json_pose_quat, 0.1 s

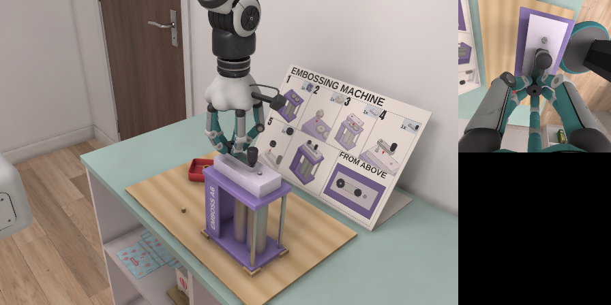R 574 -8 246, 0 1 -100, -69 72 0, 25, tips 0 -21 147, 19 -6 148, 12 16 148, -12 17 148, -20 -6 148. Base. Camera 74 -512 653, 60 61 -52, 72 -69 1
{"arm": {"position": [0.574, -0.008, 0.246], "rotation": [0.002, -0.374, 0.927, 0.002], "gripper": 0.025, "thumb": [0.000, -0.021, 0.147], "index": [0.019, -0.006, 0.148], "middle": [0.012, 0.016, 0.148], "ring": [-0.012, 0.017, 0.148], "little": [-0.020, -0.006, 0.148]}, "base": [0.000, 0.000, 0.000]}

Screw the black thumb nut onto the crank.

{"arm": {"position": [0.574, -0.008, 0.245], "rotation": [0.002, -0.233, 0.972, 0.001], "gripper": 0.008, "thumb": [0.000, -0.010, 0.142], "index": [0.006, -0.001, 0.139], "middle": [0.004, 0.006, 0.140], "ring": [-0.005, 0.006, 0.140], "little": [-0.005, -0.002, 0.140]}}
